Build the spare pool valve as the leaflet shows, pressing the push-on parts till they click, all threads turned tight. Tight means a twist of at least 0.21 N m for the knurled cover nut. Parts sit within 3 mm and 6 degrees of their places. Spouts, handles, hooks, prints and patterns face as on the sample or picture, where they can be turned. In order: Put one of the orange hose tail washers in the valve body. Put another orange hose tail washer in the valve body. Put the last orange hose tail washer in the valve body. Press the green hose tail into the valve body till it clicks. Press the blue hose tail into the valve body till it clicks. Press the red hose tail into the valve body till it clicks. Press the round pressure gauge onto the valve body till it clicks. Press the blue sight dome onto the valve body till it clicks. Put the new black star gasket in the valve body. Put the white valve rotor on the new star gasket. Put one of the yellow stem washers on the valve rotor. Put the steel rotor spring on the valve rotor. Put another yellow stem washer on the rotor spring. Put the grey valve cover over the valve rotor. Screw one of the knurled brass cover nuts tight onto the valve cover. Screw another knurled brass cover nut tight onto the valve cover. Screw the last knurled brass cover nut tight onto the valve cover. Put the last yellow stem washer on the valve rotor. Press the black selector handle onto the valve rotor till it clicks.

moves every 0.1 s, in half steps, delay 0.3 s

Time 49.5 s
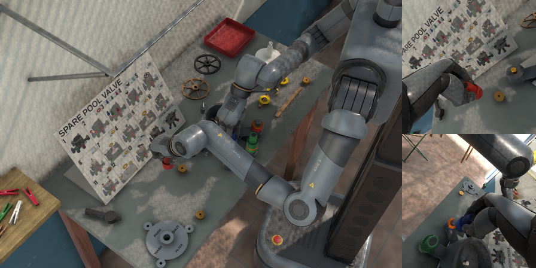C553 R522815482500600500440500420015t517532623i525566625m506562624r486543556e596785565 L473823467499600500571500429016t516472623i525438625m506440623r487458557e562774398

R502500500500500500500i499483494m500493498 L500498500
hold
hold
R500500504494500502500
R501502508490500503500
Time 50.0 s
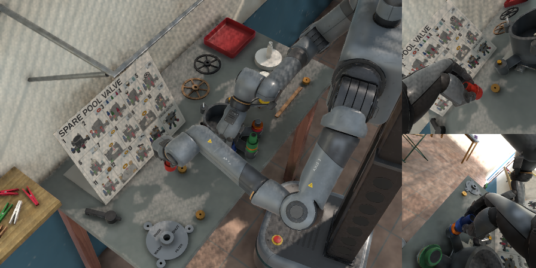C553 R522820479500600499440499420015t517532623i525566625m506562624r486543556e596785564 L474822466500600500554501416016t516472623i525438625m506440623r487458557e560771396

R503506508492500503500
R502510504
R500512500
R500514498
R500516500
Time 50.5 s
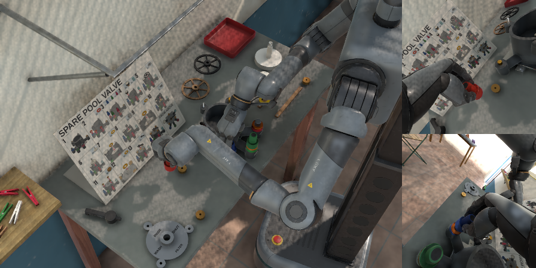C553 R522821480498600494440494420015t517532623i525565625m506562624r486543556e599786566 L474822466500600501555501416016t516472623i525438625m506440623r487458557e560771396

R500516500
R502514502 Lt505476492m500508497r500499499
hold
R500508500
hold
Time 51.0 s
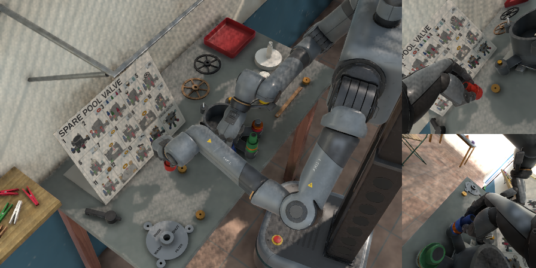C553 R522824480497600494440493420015t517532623i525565624m506562624r486543556e599787566 L474822466500600501555501416016t516472623i525438625m506440623r487458557e559771396

R502506500t505527489i498481493m500491496
R502510500t507539480i498474489m500484492
R502516500t507541478i498473488m500483491
R500524500t508542477i498472487m500483491
R500530500
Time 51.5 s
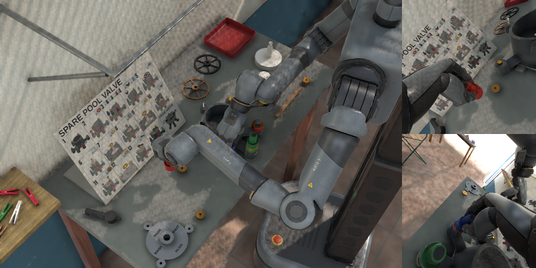C553 R522825480498600494440494420015t517532623i525565624m506562624r486543556e599787566 L474822466500600501555501416016t517472623i525438625m506440624r486457556e559771396

R502534500t507543476i498475491m500481490
R500538500
R500532500
hold
hold
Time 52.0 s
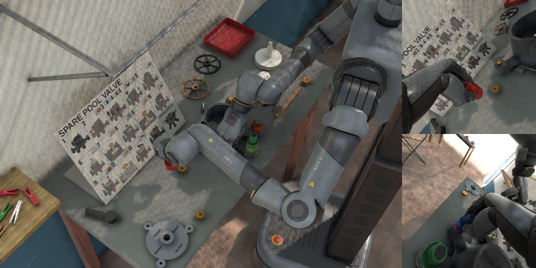C553 R522826480497600493440493420014t516533623i525565624m506562624r486543556e600787565 L474821466499600500555501416016t517472623i525438625m506440624r486457556e559771396

R500518500t507541478i498476491m500482491
R500508500t506539479i498477491
R500498500t506538481i498478492m500483492
R500492500
R500492500t506537482i498479492m500484492
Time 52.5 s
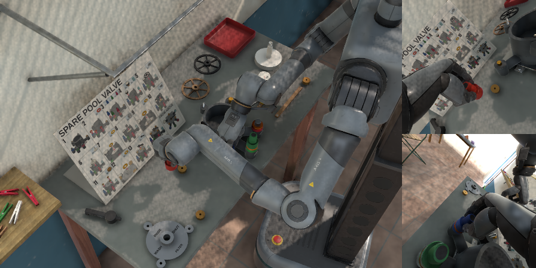C553 R522826480497600494440493420014t516533623i525565625m506562624r486543556e600787566 L474822466500600501555501416016t517472623i525438625m506440624r486457556e560771396

Rt506536482
hold
Rt506535483
Rt504527488i499484494m500488494
R500496500t501510497i500494498m500496498 L502498500
R500500500t500499500i500501500m500501500 L502494500
Rt500499500i500501500m500501500
R500500500t500499500i500502500m500502500
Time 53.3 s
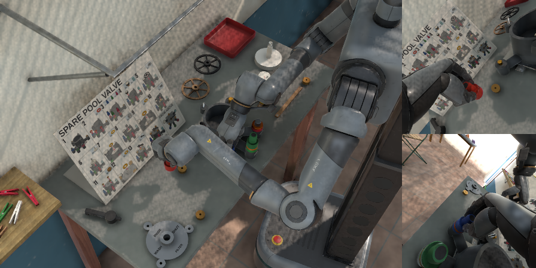C553 R522826480498600494440494420015t516533623i525566625m506562624r486543556e600787566 L474822466500600501555501416016t517472623i525438625m506440624r486457556e560771396

Rt500499500i500502500m500502500
R500498500t500494500i500505500m500506500r500499502 L500498500
R502478500t501487500i501509500m500511500r500499505 L502484500
R504458506t501484500i501513500m500515500r500498506 L508466505500504500500
R513452537t501483500i501516500m500517500r500498506 L535456520500518500500
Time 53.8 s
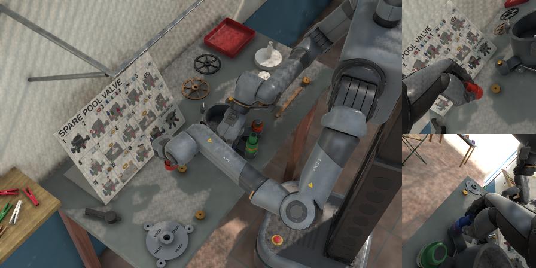C553 R522826480498600494440494420023t516528623i526570625m506566624r486543557e600787566 L474821466500600501555501416016t517472623i525438625m506440624r486457556e560770395

R525456572502498498500t500485500i501515500m500515500r500499505 L562452538500534500500
R536466593i501508499m500509500 L579456550498542500500
R537476599502498498500t500495500i500502499r500500502 L583466552498544500500
R537482601502496498500i500499500 L587474552500546498500
R537486601 L587478552500548498500
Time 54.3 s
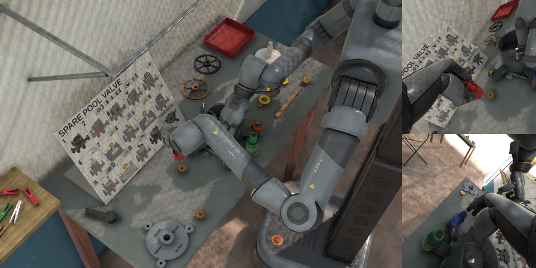C553 R527814493498600495441495420068t516505624i528591625m506589624r487540565e604785576 L485810473499600500536500407016t517472623i525438625m506440624r486457556e559766392

R537488603502498498500 L586484554500548498500
R537490603502498498500 L586488554500548498500
R537494603502496498500 L588490554500548498500
R537500603e571452551 L588494556502548500500t503476492i499517493e480516527
R537504603502498498500e571448543 L588500554502548500500
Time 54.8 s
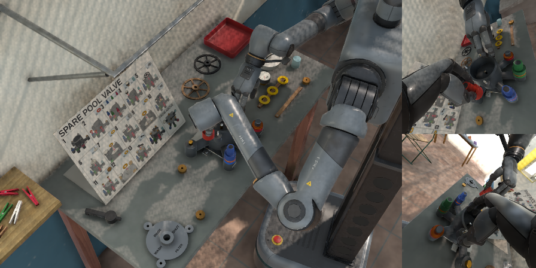C553 R536810518499600496443496418070t516503624i527590625m506590624r487540566e617778592 L506805486500600500497500400016t517472623i525438625m506440624r486457556e557765392

R537508601504498498500e568442539 L587506552500546498500
R537514599e562440532 L585514552500546498500
R535524599502496498500e558444526 L583524552500546500500
R533534597 L575540547500542500500
R534546593502498498500 L565554543500536498500
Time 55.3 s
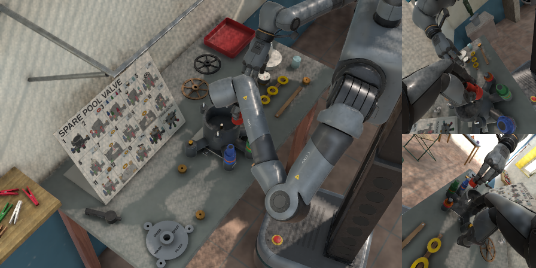C553 R547811546499600498445498417070t516503624i527590625m506590624r487540566e637764606 L530805501500600500453500412016t516472623i525439625m506440624r486457556e551768399

R529564578 L544560527500524498500
R524576562502498500500 L523556514502512500500
R515578539 L510536505
R507570519
R502540506 L500500498500500500500
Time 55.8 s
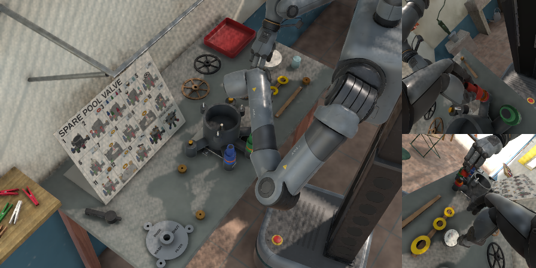C553 R556826572500600499447499415070t516503624i527590625m506590624r487540566e650753609 L547819512500600500427500432016t516472623i525439625m506440624r486457556e547775412

R502512500
hold
hold
hold
hold
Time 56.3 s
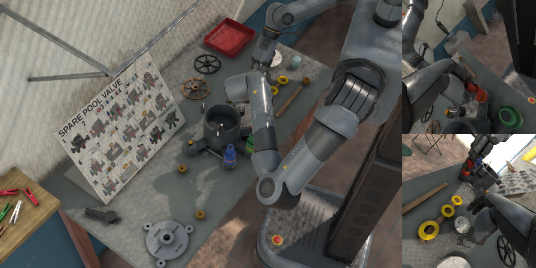C553 R557836574500600499447499415070t516503624i527590625m506590624r487540566e650757607 L548821512500600500427500432016t516472623i525439625m506440624r486457556e548776412

L496502502504500496500
L494502504511500493500
L496506502
L498510500
L500512500
L500514500
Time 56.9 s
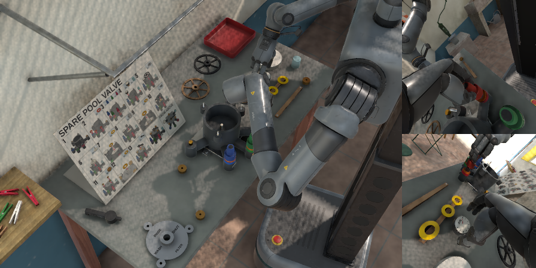C553 R557836574500600499447499415070t516503624i527590625m506590624r487540566e650757607 L547821512503600505427506432016t516472623i525439625m506440624r486457556e549776411

L500516500
L500516500
hold
L500510500
hold
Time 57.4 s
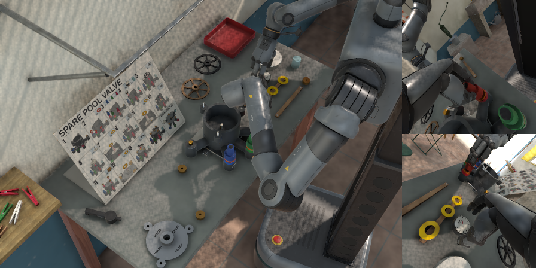C553 R557836574500600500447499415070t516503624i527590625m506590624r487540566e650757607 L547824512504600505427506432016t516472623i525439625m506440624r486457556e549776411

hold
L500510500t505471489i498519492m500510495r500500501
L500516500t508458480i498526488m500516492
L500522498t508457478i498527487m500517491
L500528498
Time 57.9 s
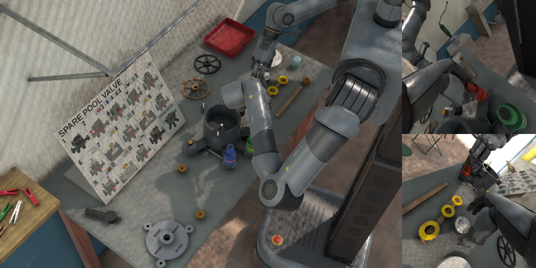C553 R557836574500600500447499415070t516503624i527590625m506590624r487540566e650757607 L547825512503600505427506432016t516472623i525439625m506440624r486457556e550777411

R498502502 L500532500t507457477i498525489m500519490
L500534500
hold
R498502504500500498500
hold
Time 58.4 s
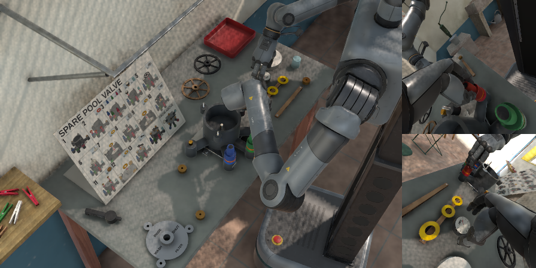C553 R557836574500600500447500415070t516503624i527590625m506590624r487540566e650757607 L547827512503600505427506432015t517471623i525439625m506441623r486457557e550777412

hold
L500518500t506458478i498524489m500517490r500500499
L500506500t506460480i498523490m500517491
R498500502 L500498500t506461481m500516491
L500492500t505462483i498522491m500516492
L500490500t505463483m500515492
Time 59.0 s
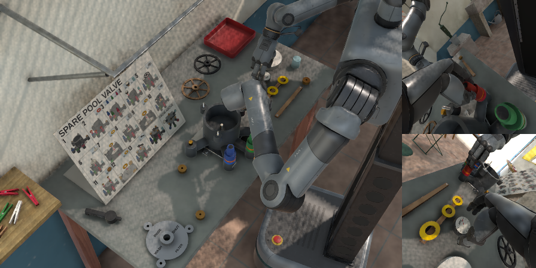C553 R557836574500600500447500415070t516503624i527590625m506590624r487540566e650757607 L547827512504600505427506432015t516471623i525438625m506441623r486457556e550777411

hold
Lt505465484i498521491
hold
Rt500503500i500498500m500497500 L502494502t504473490i499516494m500512494
R504506500500504502500t500505500i500496500m500495500 L502496502t501490497i500506498m500504498
R506514500500506502500t500505500i500496500m500495500 L500500502t500501500i500499500m500499500
R506520498500508500500t500505500i500496500m500495500 L500500500i500499500m500499500
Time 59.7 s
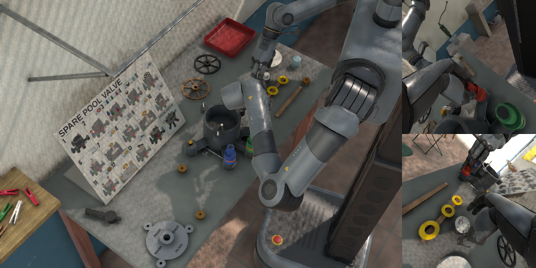C553 R557836574501600500447500415070t516503624i527590625m506590624r487540566e650757607 L547827512504600504427506432015t516471623i525438625m506440624r486457556e550777411

R504524498500508500500t500505500i500496500m500495500 Lt500501500i500498500m500498500
R502520500t500504500i500496500m500495500 Li500498500m500498500
R500514500t500504500i500495500m500495500 Lt500504500i501494500m500494500r500501502
Rt500504500i500495500m500495500 Lt500508500i501491500m500490501r500501505
Rt500504500i500495500m500495500 Lt500506500m500491500r500501506
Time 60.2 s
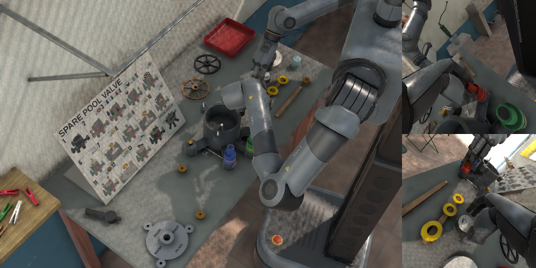C553 R558840574500600500442500418057t517510624i527584625m506583625r487540566e651758606 L547826512503600505427506432020t516474623i525436625m506439624r486457556e550777411

R500500500t500504500i500495500m500495500 Lt500503500r500501505
Rt500499500i500495500m500499500 Lt501500500m500498500r500501505
Rt500505500i500498500m500498500 Lr500501504
Rt501516498i500494499m500494498r500500498
Rt502526495i499490498m500489497r500500497
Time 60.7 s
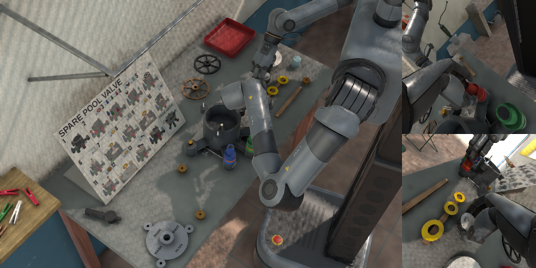C553 R558841574500600500442500418045t517514624i526577625m506576625r487540566e651759605 L547826512503600505427506432037t516480623i526427625m506428624r487459562e550777411

Rt502527494i499488497m500488496r500500497 Lr500500501
Rt503530492i499485496m500485495r500500497 L500498500t500503500i500497499m500497500
R500496500t505544484i498477494m500478492r500500497 L500482500t500508500i501492499m500491500
R500492500t506546482i498476493m500477491r500500497 L498462496500498500500t500512501i501488500m500488500
R500478500t506548480i498473492m500475490r500500497 L487442481500488500500
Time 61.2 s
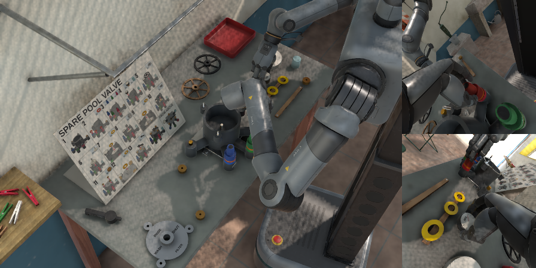C553 R558841574500600500442500418042t516517623i526576625m506575624r487540564e651759605 L547827512504600505427506432037t517480623i526427625m506427625r487460566e550777411

R496462496t507548480 L473434462500478498500t500505500m500495500e513478455
R482444477r500501498 L456452437500464498500
R463432455 L443478420500454498500
R450436440500502500500 L436494411500450498500
R445446432r500501499 L434502411498448498500
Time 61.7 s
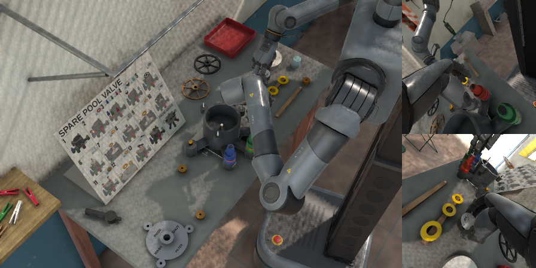C553 R558837574500600500442500418040t515518623i526576624m506574624r487540559e652757606 L544815508503600505433506426061t517492624i527414625m506415625r487460567e550773406

R441454430 L436508413498448498500e566466444
R439460430 L438512416498448498500
R439464426500502500500 L438516414498450500500
R437468424 L438516414498450500500
R437472424 L438518416498450500500
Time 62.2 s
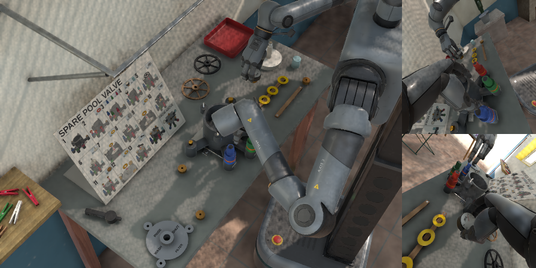C553 R544821558500600500441500419040t515518623i526576624m506574624r487542557e641762606 L527812485503600506474507404062t517492623i527414625m506414625r487460567e566763386

R437474426 L436520415496450500500
R435478425500502502500 L438522416496450498500
R435480423 L440522416498450498500
R435484421 L440524416498450500500
R435488421 L438526416496450500500
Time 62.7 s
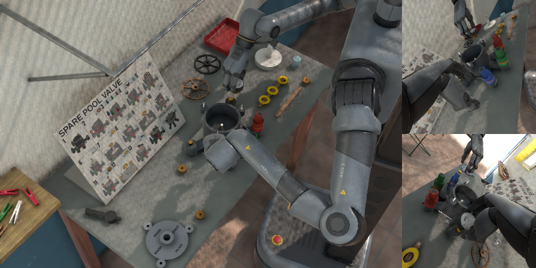C553 R525812535500600500440500420040t515518623i526576624m506574624r487542557e613773597 L508817459501600505527505404062t517492623i527414625m506414625r487460567e582757379

R435492421t509548480r500501499 L438528418496450500500e515526513
R435498421500502502500 L437528420498450500500e509530519
R435504423 L439530420498452500500e503530520
R435514425498502502500 L439532420496452500500
R439530428 L441538422496452500500
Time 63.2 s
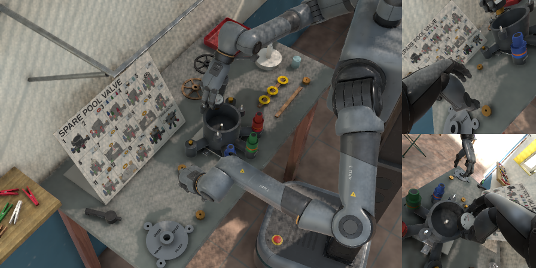C553 R509809516500600500440500420040t516518623i526576624m506574624r487542557e595774586 L493824438500600504565503424062t517492623i527414625m506414625r487460567e586761380

R446544434e448480444 L443542426496454500500
R463554455500502502500e465484461 L454542443496464500500
R479554479 L468538464496476500500
R492536493 L485522485498488502500
L496506498
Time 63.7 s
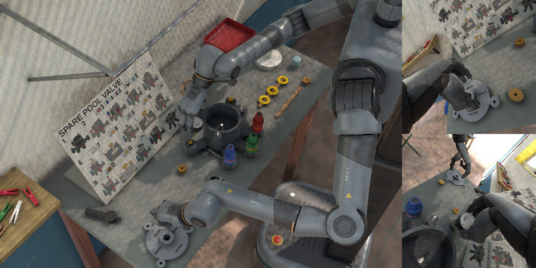C553 R492815496500600500439500421040t518518624i526576624m506574624r486543556e577771568 L477833415500600502592501460062t517492623i527414625m506414625r487460567e584769387

hold
hold
Rt505548479m500476491
hold
R502500502500498500500
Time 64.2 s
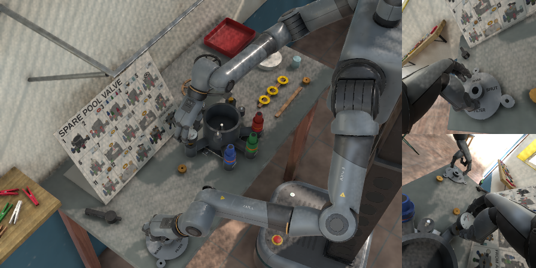C553 R489822493500600500438499421040t518518624i526576624m506574624r486543556e576771564 L472839410500600500596500471062t517492623i527414625m506414625r487460567e582773390

R502502506502494498500
R500506506504494498500
R500510502502496498500
R500514500
R500514500
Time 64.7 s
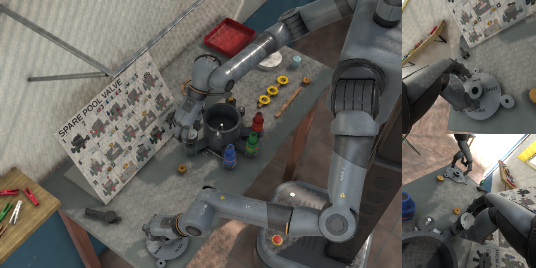C553 R489823494500600501440501420040t517518623i526576624m506574624r486543556e575770564 L472839410500600500596501471062t517492623i527414625m506414625r487460567e582773390

R502514500
R500512502
R500508500
hold
hold
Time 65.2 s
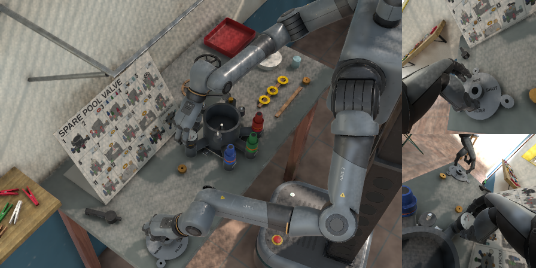C553 R489827493501600501441501419040t517518623i526576624m506574624r486543556e575770563 L472839410500600500596501471062t517492623i527414625m506414625r487460567e582773390

hold
hold
R500498502500502500500
R500500500500504500500
R500506500
R500512500
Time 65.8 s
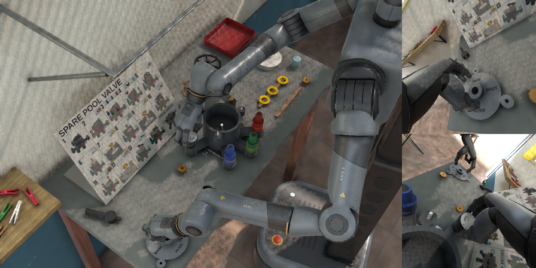C553 R489827493501600501441501419040t517518623i526576624m506574624r486543556e575771563 L472839410500600500596501471062t517492623i527414625m506414625r487460567e582773390

R500516500
R500524502
R500530502
R500534502
R500534502502500498500 L494504500500500498500
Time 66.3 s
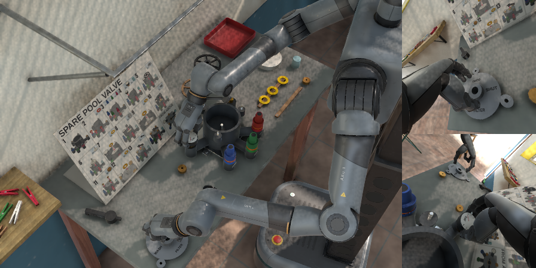C553 R489828493500600501440501420040t517518623i526575624m506573624r486543556e575771562 L473838410499600500596501471062t517492623i527414625m506414625r487460567e582773390

L494504500
hold
hold
R500520504t506548481i498476494m500478492
R500508504t505546483i498477494m500479492
R500500504t505544484i498478495m500480493
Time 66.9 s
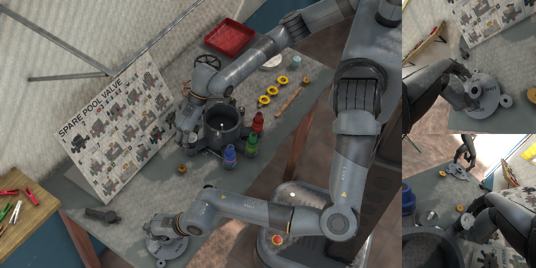C553 R489829493499600501440500420040t516516623i526574624m506572624r486543556e575771562 L473838410500600500596500471062t517492623i527414625m506414625r487460567e582773390

R500494504t505543485
R500492502t504542486i498478495
Rt504541486m500480493
Ri498478495
R500494502
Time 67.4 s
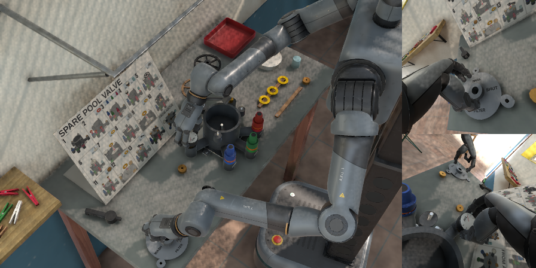C553 R489828493501600501440501420041t516517623i526575625m506573624r486543556e576771563 L472839410500600500596500471062t517492623i527414625m506414625r487460567e582773390

Rt503531492i499484496m500485495 L500500502
R500498502t501511499i500494499m500495499 L502500502
R500500502t500499500i500501500m500501500
R500502502t500499500
Rt500499500i500502500m500502500
Rt500499500i500502500m500502500
R500498502t500495499i500505500m500505500r500499502
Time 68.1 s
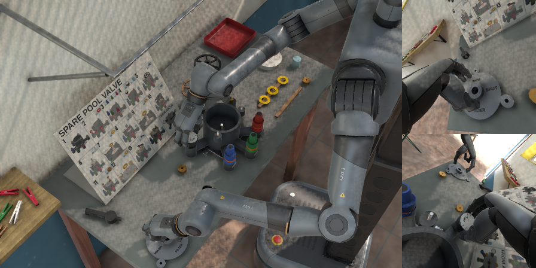C553 R489828493500600501440501420045t517515624i526577625m506575625r486543556e576771563 L472839410500600500596500471062t517492623i527414625m506414625r487460567e582773390

R502476502t500492500i501510500m500509500r500499505
R508450507500504500500t500495500i501507500m500506500r500497506
R526438526500516500500t500499500i500502500r500498506
R545438545500530500500t500501500i500498500m500501500r500499505
R560450562500540500500t500501500
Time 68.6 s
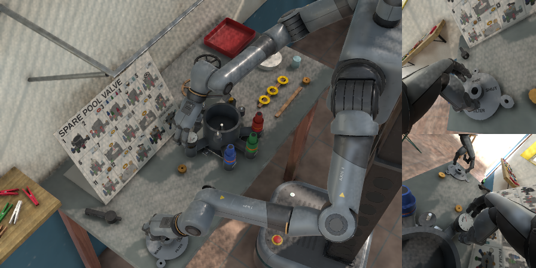C553 R490823494500600502439501421060t517508623i527586625m506583625r487541561e576771565 L472839410500600500596500471062t517492623i527414625m506414625r487460567e582773390

R569464571500544498500r500500502
R573480573500546498500t500501500
R573488573500548498500r500500501
R573492573500550498500
R575496575502550498500
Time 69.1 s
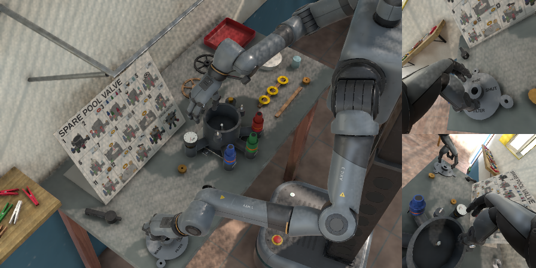C553 R504811508500600501417501444059t517509623i527585625m506584625r487540566e589776577 L472839410500600500596500471062t517492623i527414625m506414625r487460567e582773390

R575500577502548500500
R575504575502548500500
R575506575502550498500e591504512
R573508575500550498500
R573512575500548498500
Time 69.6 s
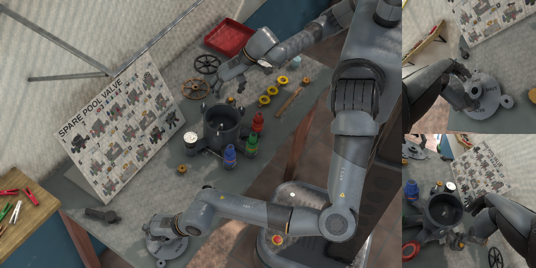C553 R526810531500600501400500491058t517509623i527584625m506584625r487540567e620784585 L472839410500600500596500471062t517492623i527414625m506414625r487460567e582773390

R575512575502548498500
R575514575502548498500
R575516575502548500500
R573518575502548500500e587474492
R573520573500548498500e581472490
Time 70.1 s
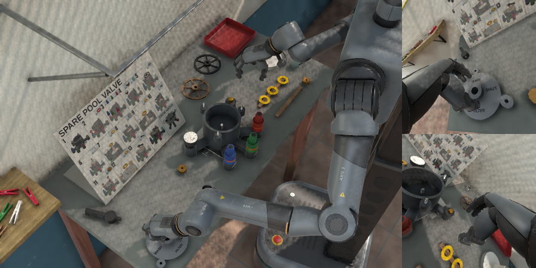C553 R544811549501600500405501532058t517509623i527584625m506584625r487540567e641783586 L472839410500600500596500471062t517492623i527414625m506414625r487460567e582773390

R573524575500550498500e577470481
R573524575502550500500e574468477
R573526573502548500500
R573530573502546498500
R573534573502546498500
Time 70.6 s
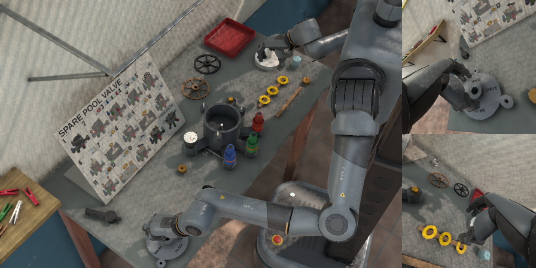C553 R563816569500600499429501570058t517509623i527584625m506584625r487540567e664776583 L472839410500600500596500471062t517492623i527414625m506414625r487460567e582773390

R571538571500548500500e546478467
R569544569500546500500e536482468
R564548565502542498500e526492468
R549552549502532498500e514500473
R532548530500520500500e505504482
